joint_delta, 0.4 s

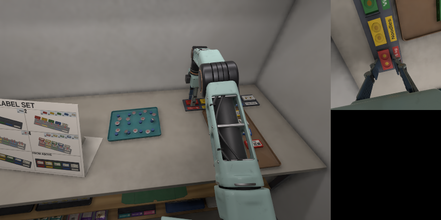R joints -8 64 -8 46 7 70 80, 705 59 37, 0 -1 -100, -98 -21 0, 43. Torso joints 349. Base. Camera 1 143 638, 71 7 -70, 10 -99 0

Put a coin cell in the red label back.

R497483502496496521486489 B500500500
